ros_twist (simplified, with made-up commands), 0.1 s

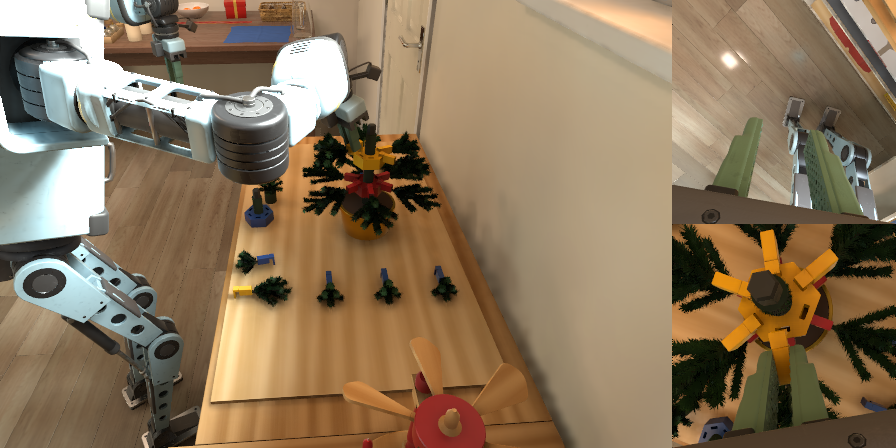R 519 -366 255, 33 -1 -94, -2 -100 0, 11. L 378 266 244, -1 0 -100, 3 -100 0, 34. Base. Camera -39 -1032 700, 49 63 -61, 79 -61 0

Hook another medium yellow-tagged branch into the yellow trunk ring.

right_twist: {linear: {x: 0.000, y: -0.002, z: -0.004}, angular: {x: 0.00, y: 0.00, z: 0.00}}
right_gripper: {position: 0.000}
left_twist: {linear: {x: 0.000, y: 0.000, z: 0.000}, angular: {x: 0.00, y: 0.00, z: 0.00}}
left_gripper: {position: 0.034}
cmd_vel: {linear: {x: 0.000, y: 0.000}, angular: {z: 0.00}}
